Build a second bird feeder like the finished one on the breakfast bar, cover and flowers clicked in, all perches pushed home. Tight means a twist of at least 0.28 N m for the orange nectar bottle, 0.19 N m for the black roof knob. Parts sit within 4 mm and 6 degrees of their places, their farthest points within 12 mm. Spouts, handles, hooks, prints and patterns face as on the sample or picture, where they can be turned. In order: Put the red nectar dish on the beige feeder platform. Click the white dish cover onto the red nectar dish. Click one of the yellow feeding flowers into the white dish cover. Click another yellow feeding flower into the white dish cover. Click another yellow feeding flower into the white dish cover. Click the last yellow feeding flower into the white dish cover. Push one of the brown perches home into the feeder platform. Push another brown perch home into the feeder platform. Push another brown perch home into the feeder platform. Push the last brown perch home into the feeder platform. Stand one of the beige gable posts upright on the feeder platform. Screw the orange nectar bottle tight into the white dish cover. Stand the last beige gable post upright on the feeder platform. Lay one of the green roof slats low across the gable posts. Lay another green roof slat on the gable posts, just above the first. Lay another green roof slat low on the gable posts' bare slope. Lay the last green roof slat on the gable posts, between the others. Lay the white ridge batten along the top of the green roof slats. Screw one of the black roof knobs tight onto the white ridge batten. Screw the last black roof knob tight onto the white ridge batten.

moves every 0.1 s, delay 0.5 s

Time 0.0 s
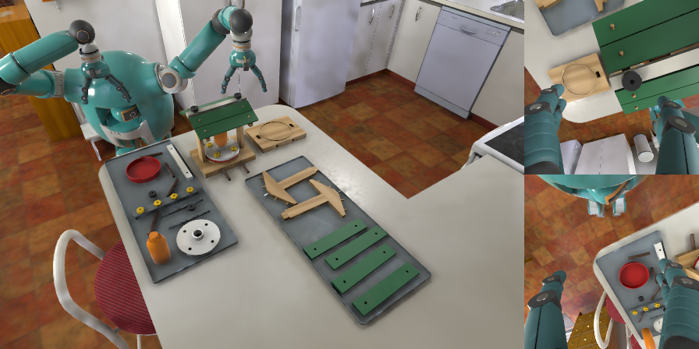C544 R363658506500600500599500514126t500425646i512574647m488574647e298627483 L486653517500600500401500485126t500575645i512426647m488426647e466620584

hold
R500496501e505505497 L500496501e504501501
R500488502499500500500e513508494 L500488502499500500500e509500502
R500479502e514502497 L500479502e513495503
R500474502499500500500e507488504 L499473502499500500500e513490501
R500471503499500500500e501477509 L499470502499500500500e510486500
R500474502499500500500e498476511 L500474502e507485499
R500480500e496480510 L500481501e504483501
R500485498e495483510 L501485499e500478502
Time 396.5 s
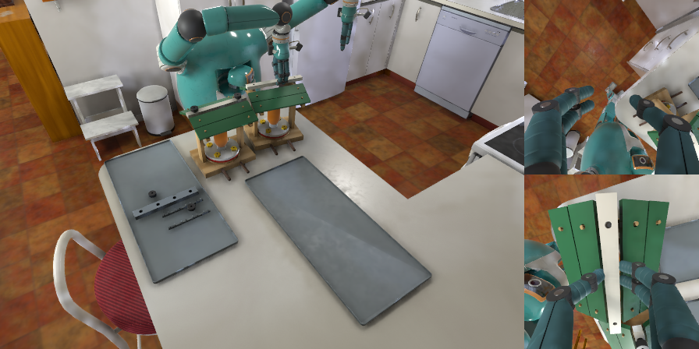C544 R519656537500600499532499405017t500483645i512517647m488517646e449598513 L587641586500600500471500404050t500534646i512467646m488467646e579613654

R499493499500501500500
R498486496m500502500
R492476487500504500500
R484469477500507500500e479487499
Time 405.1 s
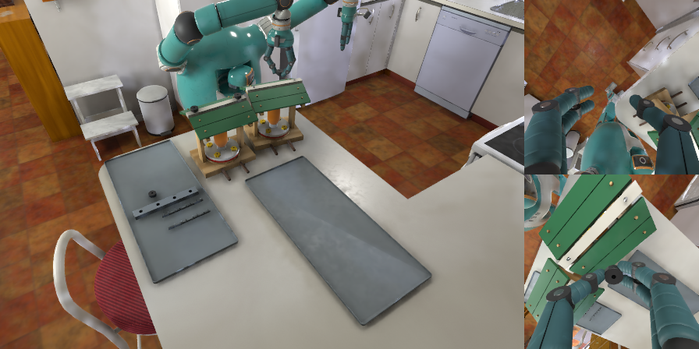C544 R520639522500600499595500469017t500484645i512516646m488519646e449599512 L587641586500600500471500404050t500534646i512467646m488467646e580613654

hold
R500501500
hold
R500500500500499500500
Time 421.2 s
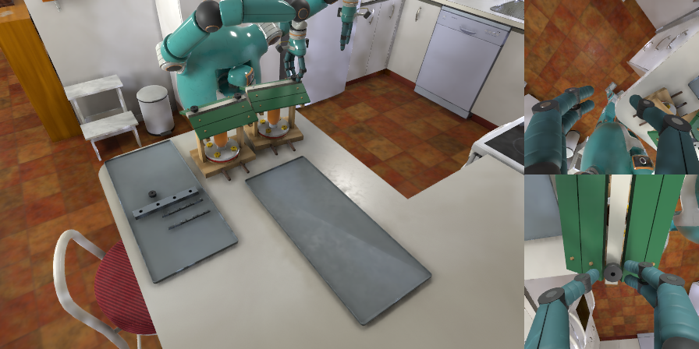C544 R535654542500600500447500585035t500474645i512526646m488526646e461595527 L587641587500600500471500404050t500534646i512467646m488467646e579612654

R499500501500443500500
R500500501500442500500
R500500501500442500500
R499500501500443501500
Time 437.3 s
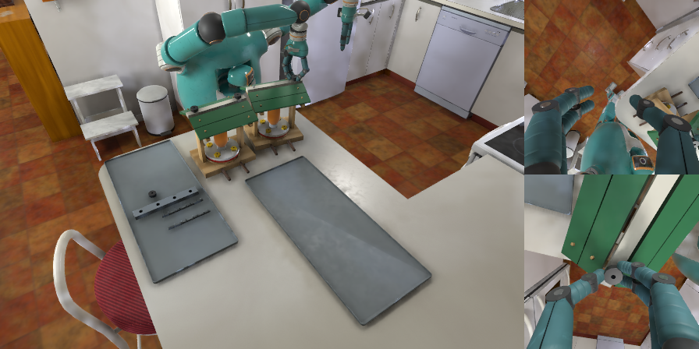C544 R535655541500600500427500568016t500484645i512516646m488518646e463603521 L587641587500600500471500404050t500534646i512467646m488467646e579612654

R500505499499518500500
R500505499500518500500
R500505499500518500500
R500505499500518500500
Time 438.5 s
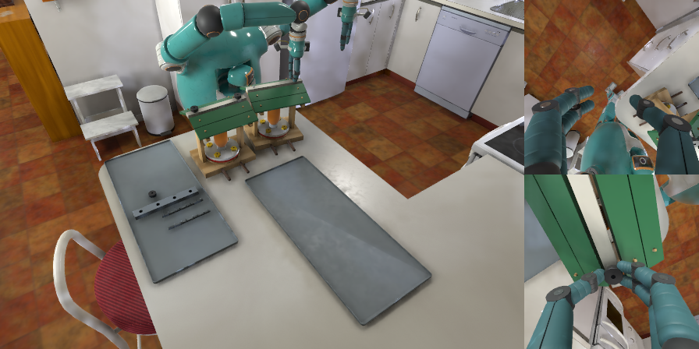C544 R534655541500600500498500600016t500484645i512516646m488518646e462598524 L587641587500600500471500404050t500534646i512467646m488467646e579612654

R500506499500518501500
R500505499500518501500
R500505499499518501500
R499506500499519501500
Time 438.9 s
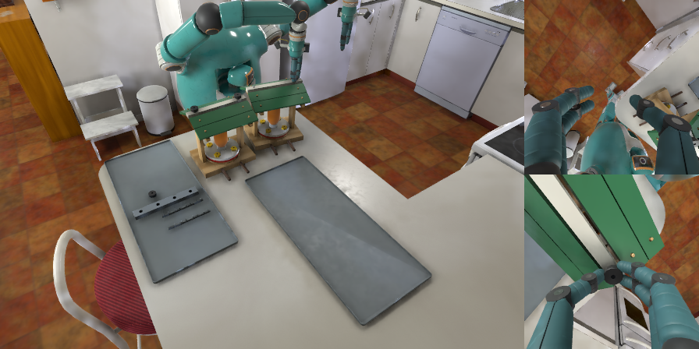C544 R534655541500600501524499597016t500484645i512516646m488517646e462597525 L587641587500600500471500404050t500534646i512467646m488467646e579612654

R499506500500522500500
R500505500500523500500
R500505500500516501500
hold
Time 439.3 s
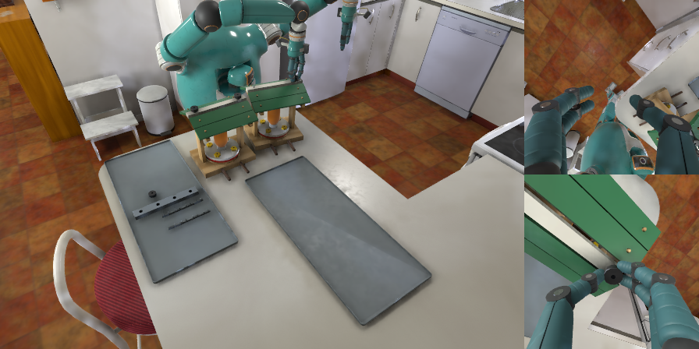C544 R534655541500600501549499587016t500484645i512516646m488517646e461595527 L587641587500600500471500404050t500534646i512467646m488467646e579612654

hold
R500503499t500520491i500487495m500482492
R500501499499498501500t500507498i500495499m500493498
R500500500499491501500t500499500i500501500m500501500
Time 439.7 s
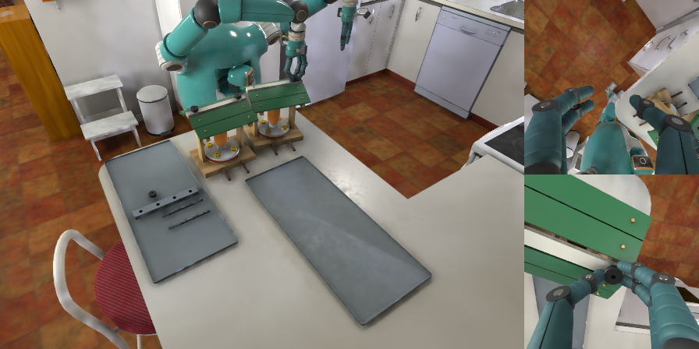C544 R534655542501600500573499568016t500483645i512515646m488517646e460593529 L587641587500600500471500404050t500534646i512467646m488467646e579612654

R501498500500481500500t500498500i500502500m500502500
R501499499501465500500t500498499i500503500m500503500
R501499499500452500500t500497500i500504500m500504500
R501500499500445501500t500493500i500508500m500506500
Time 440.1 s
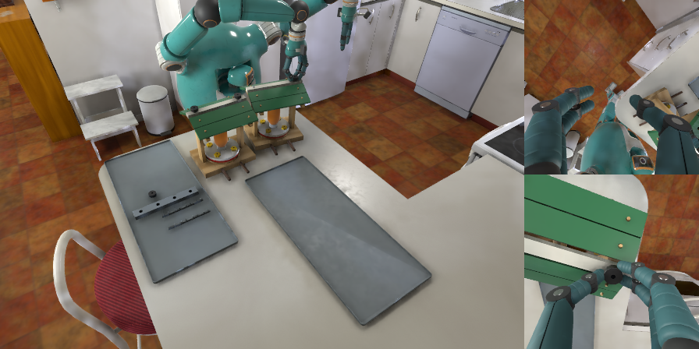C544 R534655542500600500577500564016t500483645i512516646m488518646e460593529 L587641587500600500471500404050t500534646i512467646m488467646e579612654

R501500500500444501500
R501501501500443500500i500505500
R501501501500444500500
R501500501501443501500
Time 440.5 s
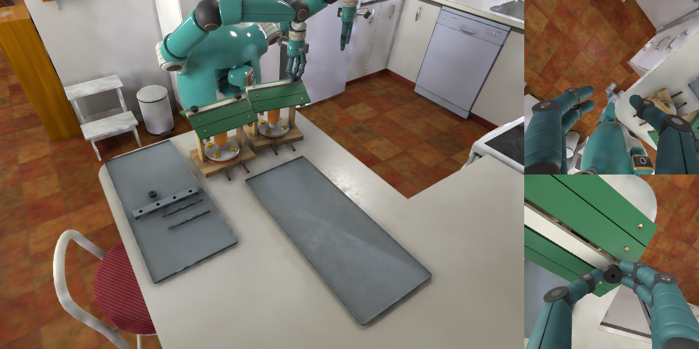C544 R534654541500600500547500588023t500480645i512519647m488520647e461594527 L587641587500600500471500404050t500534646i512467646m488467646e579612654

R501500501501443501500
R501501501500443500500
R501501501500443500500
R501500501500444500500
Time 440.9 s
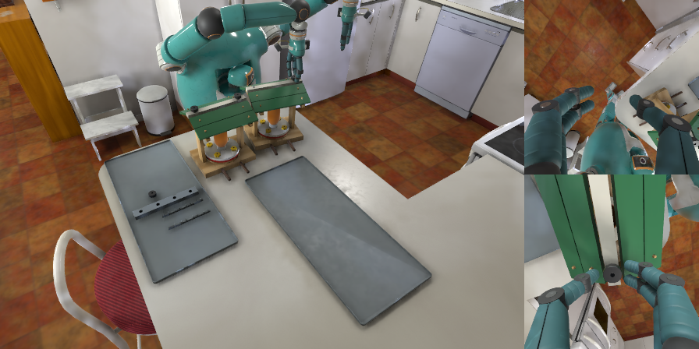C544 R535654541500600500467500595035t500473645i512526647m488525647e462600523 L587641587500600500471500404050t500534646i512467646m488467646e579612654

R500500501500444500500e504507497
R500500502500444500500
R500500501500444501500
R499500501500443501500
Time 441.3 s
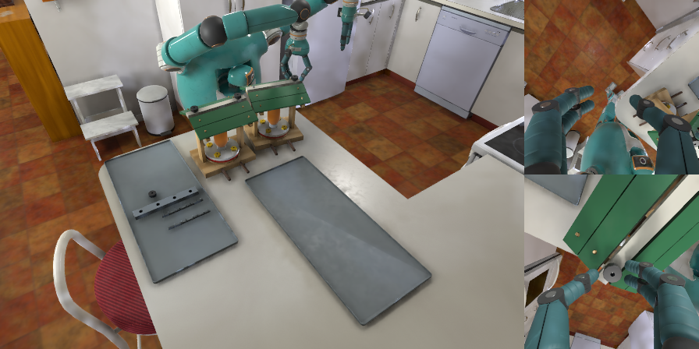C544 R535654542500600500408500538036t500473645i512526647m488526647e464605520 L587641586500600500471500404050t500534646i512467646m488467646e579612654

R499501501501443500500
R499500501501444500500
R499500500500444500500
R500500500500443500500
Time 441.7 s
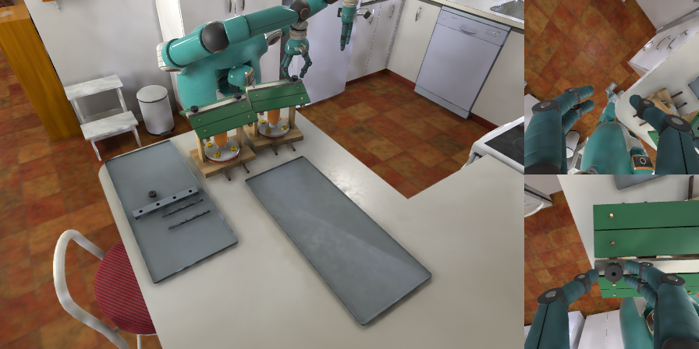C544 R535654542500600500409500458036t500473645i512526647m488526647e466609518 L587641586500600500471500404050t500534646i512467646m488467646e579612654

R499501500500444501500e499498500
R499500500500443501500
R499499500500443500500e498500499
R499501499500443500500e498499499
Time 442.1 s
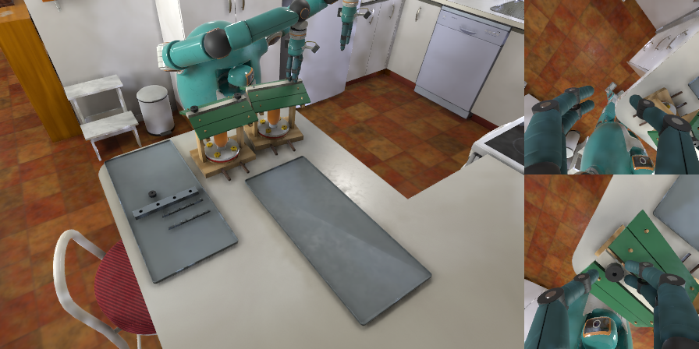C544 R534654542500600500471500404036t500473645i512526647m488526647e467613516 L587641586500600500471500404050t500534646i512467646m488467646e579612654

R499500499500445500500
R500501499500450501500
R500501499500457500500
R500502499500470500500e500502499
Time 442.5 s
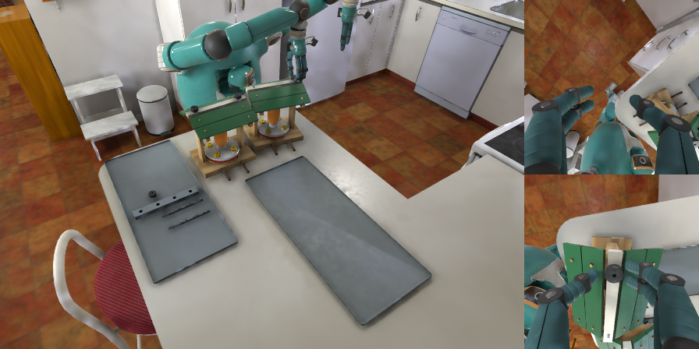C544 R534654542500600500552500414036t500473645i512526647m488526647e467614516 L587641587500600500471500404050t500534646i512467646m488467646e580613654

R500502500500481500500
R500500500500491500500
hold
hold
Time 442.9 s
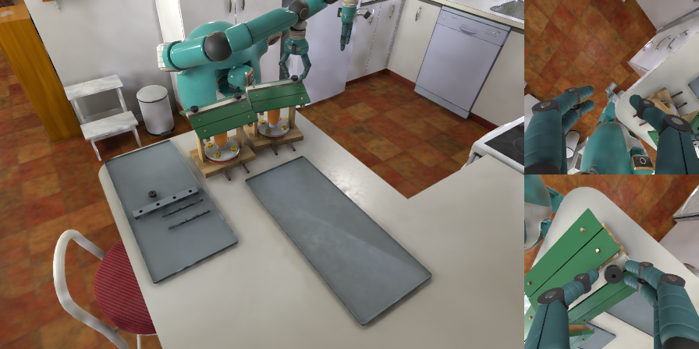C544 R534654542500600500597500474036t500473645i512526647m488526647e467616515 L587641586500600500471500404050t500534646i512467646m488467646e579612654

hold
R500499499t500504500i500496500m500496500
Rt500512500i500488500m500488500
R500499499
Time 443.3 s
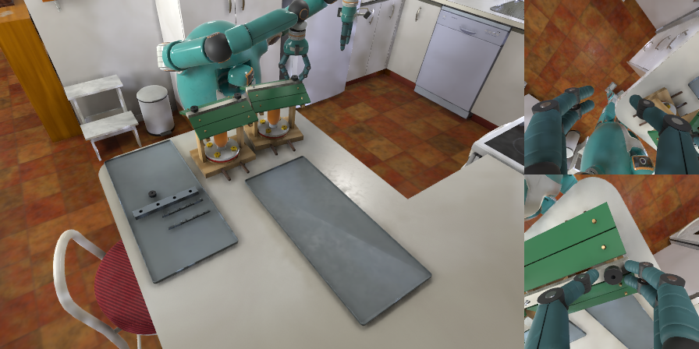C544 R534655542500600500600500499036t500473645i512526647m488526647e467616515 L587641587500600500471500404050t500534646i512467646m488467646e579612654

R500500499t500503499i500497499m500497499
Rt500510495i500493497m500491496
Rt500521490i500486494m500484493
Rt500519491i500487495m500485494
Rt500517493
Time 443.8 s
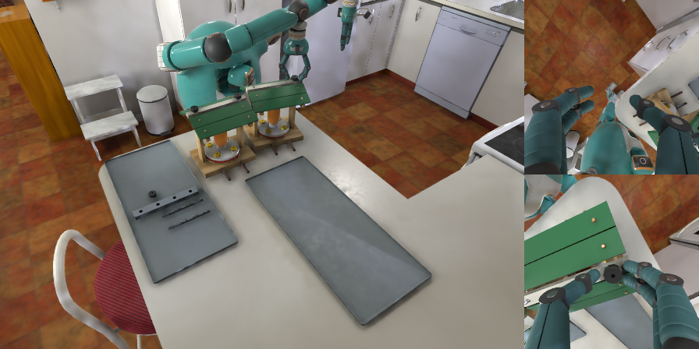C544 R534655541500600500600500499029t500477645i512523647m488522647e467616515 L587641586500600500471500404050t500534646i512467646m488467646e579612654

Rm500485495
hold
hold
R500499500
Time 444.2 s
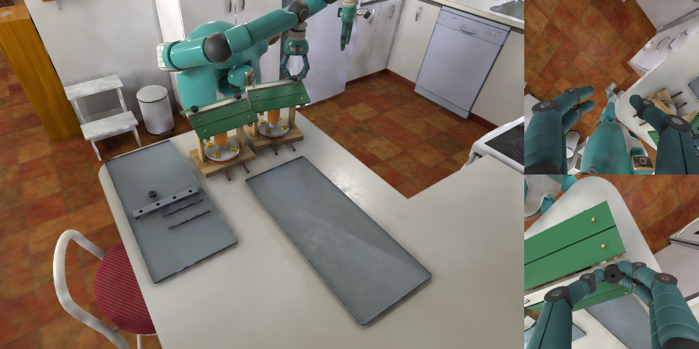C544 R534655541500600500600500499018t500482644i512516646m488518646e467616515 L587641586500600500471500404050t500534646i512467646m488467646e579612654

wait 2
R500500500500506500500
R500501501500517500500
R500503501500525500500
R500505501500530500500
R500506500500532500500t500518492i500488496m500484494
R501505500501533500500t500520491i500486495m500482493
R501505500501534501500t500523489i500484494m500480492
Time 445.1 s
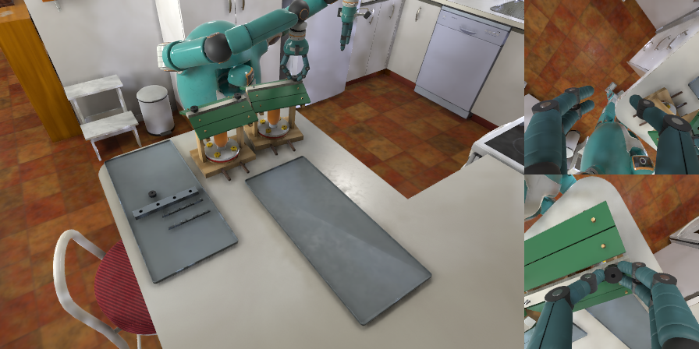C544 R534655541500600500600500495017t500483644i512516645m488518646e467616515 L587641586500600500471500404050t500534646i512467646m488467646e579612654

R501505500500533501500t500524488m500479491
R500504500500533500500i500484494
R500504500500533500500m500480492
R500504500500533501500
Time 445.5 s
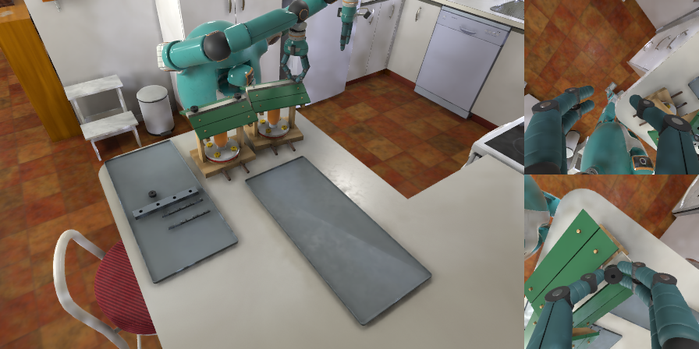C544 R534655542500600499589499455017t500483644i512516645m488517646e467615515 L587641587500600500471500404050t500534646i512467646m488467646e579612654

R501504500500533501500
R501504500500533500500
R501505500500533500500
R501505500500533500500
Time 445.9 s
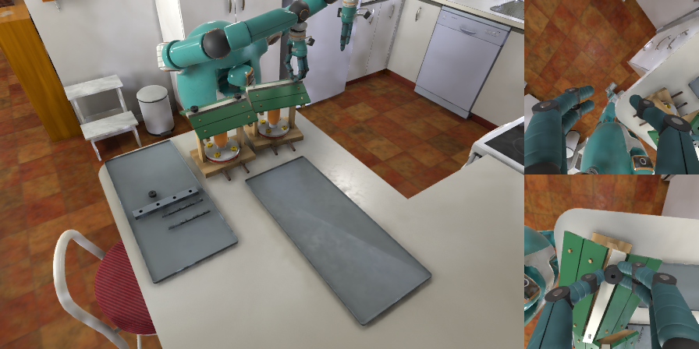C544 R534655542500600500558500418016t500484644i512516645m488517646e466613516 L587641587500600500471500404050t500534646i512467646m488467646e579612654

R501504500500533500500
R501504500500533500500
R500505500500533500500
R500505500500533500500
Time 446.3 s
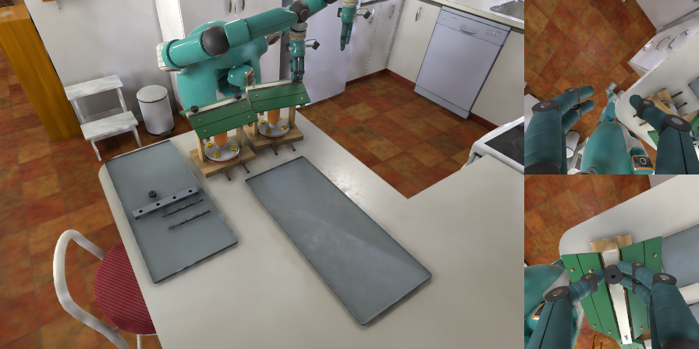C544 R534655542500600500512500401016t500484644i512516645m488517646e466611517 L587641587500600500471500404050t500534646i512467646m488467646e579612654

R501505500500533501500
R501504499501533501500
R501504499501533500500
R500505499500534500500
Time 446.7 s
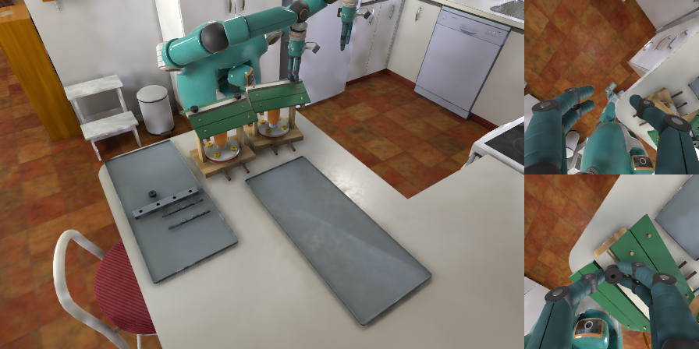C544 R535655542500600500464500407016t500484644i512516645m488517646e465609518 L587641586500600500471500404050t500534646i512467646m488467646e579612654

R500505499500534500500
R500500500500491500500
hold
R501501499
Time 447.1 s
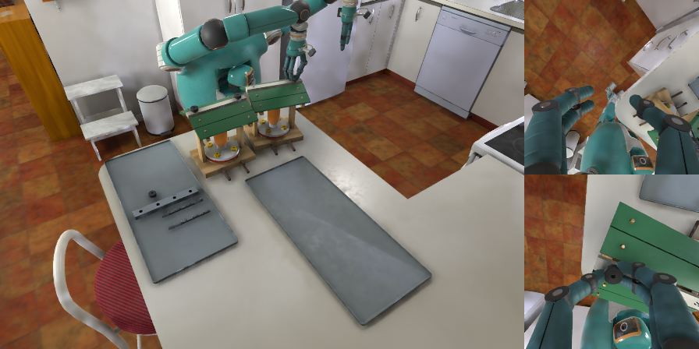C544 R535655542500600500425500434016t500484644i512516645m488517646e465607519 L587641587500600500471500404050t500534646i512467646m488467646e579612654

hold
hold
R500501500500503500500
R500503500500513500500
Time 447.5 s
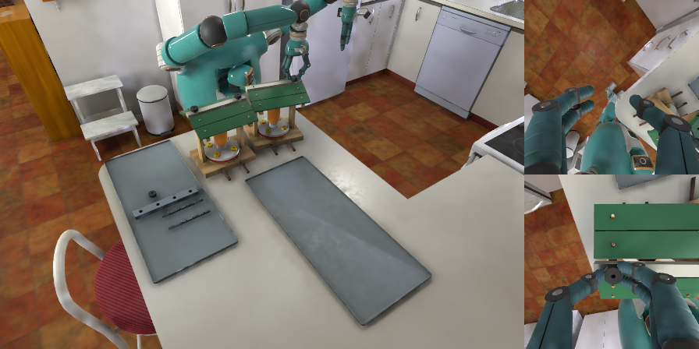C544 R535655542500600500410500456016t500484644i512516645m488517646e465606520 L587641587500600500471500404050t500534646i512467646m488467646e579612654

R500504500500521500500
R501505500500522500500
R501505499500519500500
R501505499500518500500
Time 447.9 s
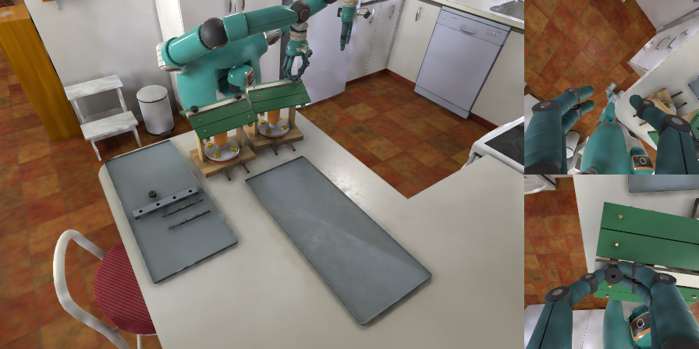C544 R535655542500600500415500448016t500484644i512516645m488517646e465606519 L587641587500600500471500404050t500534646i512467646m488467646e579612654

R500505499500517500500
R500505499501513500500t500522489m500479491
R500504499500509500500
R500505499500507500500
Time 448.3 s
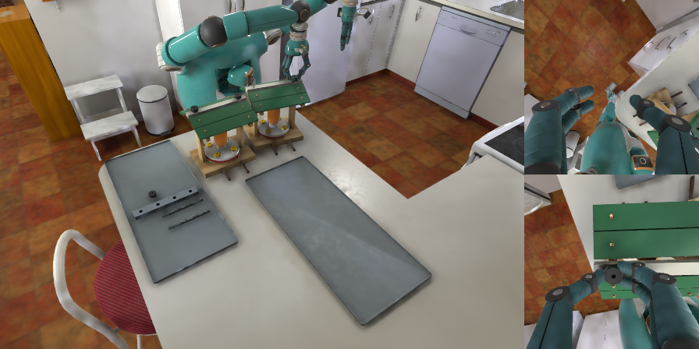C544 R535655542500600500405500470015t500484644i512516645m488517646e465605520 L587641587500600500471500404050t500534646i512467646m488467646e579612654

R501505500500507500500
R500504499500507500500
R500504499500507500500
R500505500500507500500
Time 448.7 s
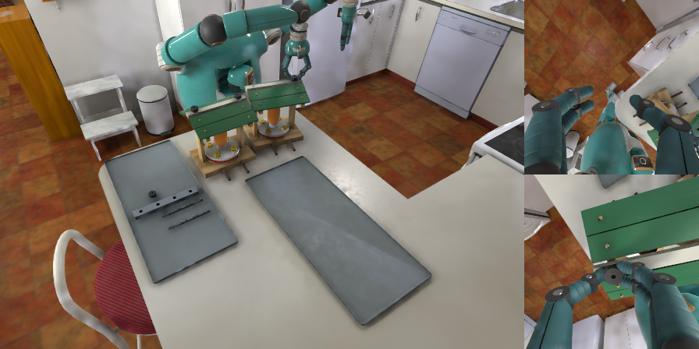C544 R535655542500600500400500491015t500484644i512515645m488517646e464604521 L587641587500600500471500404050t500534646i512467646m488467646e579612654

R500505500500506500500
R500505500500506500500
R500505499500507500500
R500505499500507500500
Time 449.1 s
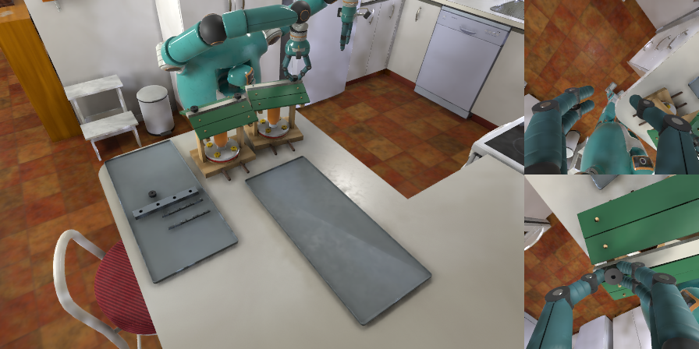C544 R535655542500600500400500500015t500484644i512515645m488517645e464604521 L587641587500600500471500404050t500534646i512467646m488467646e579612654

R500504500500508500500
R500505500500512500500
R500505499500515500500
R500505499500512501500
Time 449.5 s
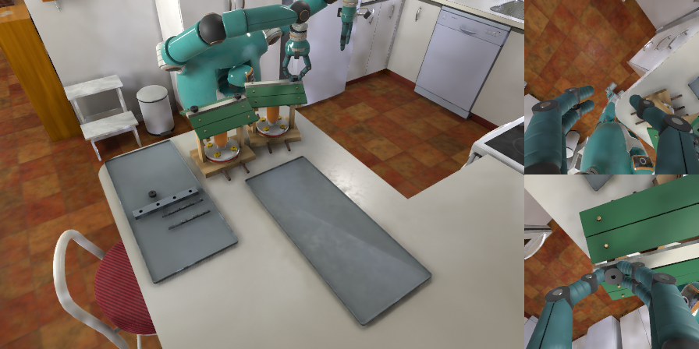C544 R535655542500600500400500508015t500484644i512515645m488517645e464603521 L587641587500600500471500404050t500534646i512467646m488467646e579612654

R500505500500509501500
R500505500500507500500
R500505500500507500500
R500505500500507500500
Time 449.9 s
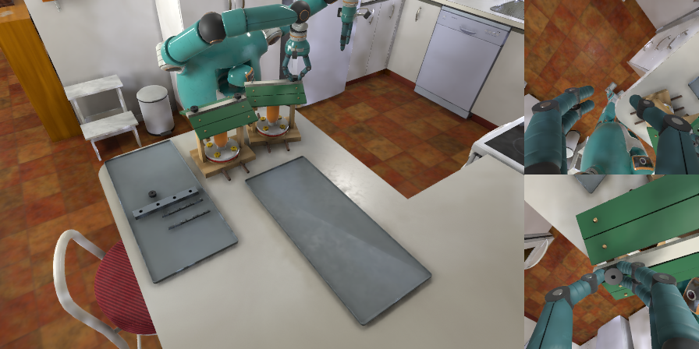C544 R535655542500600500402500520015t500484644i512515645m488517645e464603521 L587641586500600500471500404050t500534646i512467646m488467646e579612654

R500505500500508500500
R500505500500513500500
R500505500500515500500
R500505500500513500500
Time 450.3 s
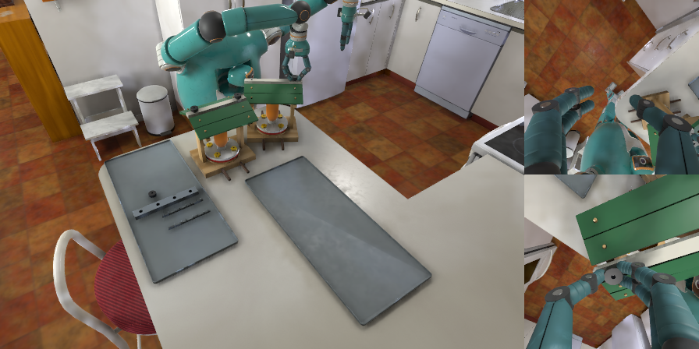C544 R535655542500600500406500533015t500484644i512515645m488517645e464602522 L587641587500600500471500404050t500534646i512467646m488467646e579612654

R501505500500509500500
R501505500500507500500
R500505500500507500500
R500505500500508501500
